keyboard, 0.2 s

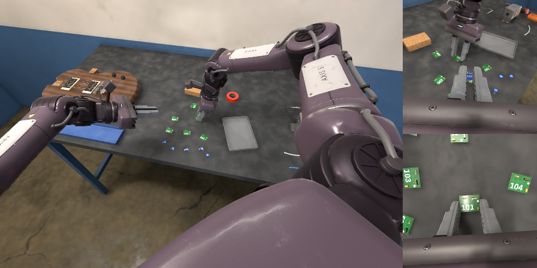R -6 619 580, -29 96 1, 1 -1 100, 29. L -162 469 457, 81 41 42, 47 -1 -88, 9. Camera 1489, 0 79 61, 100 0 0

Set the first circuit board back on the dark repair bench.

R> f3 x29 L> x9
